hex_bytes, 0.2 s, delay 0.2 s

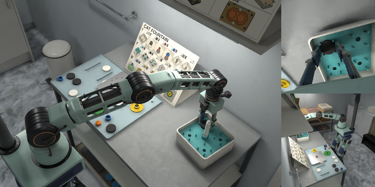R 303 1122 887, 0 100 0, 57 0 -82, 47. Base. Camera 1205, -1 72 69, 100 1 0

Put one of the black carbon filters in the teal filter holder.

8008008008008008008CC800800800
